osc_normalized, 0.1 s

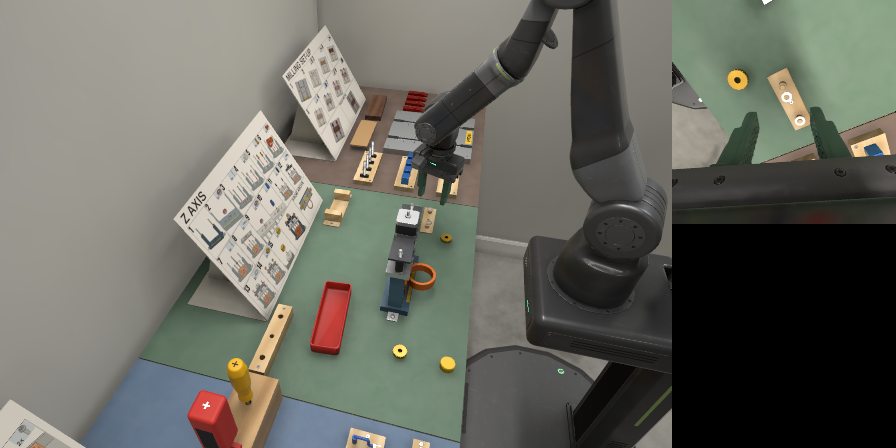R 406 -177 106, 0 0 -100, 93 -36 0, 50. Base. Camera 388 728 811, 21 -71 -67, -96 -27 -2

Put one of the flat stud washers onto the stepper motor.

[-0.005, -0.016, -0.096, -0.003, 0.003, 0.076, 0.09, 0.000, 0.000, 0.000]
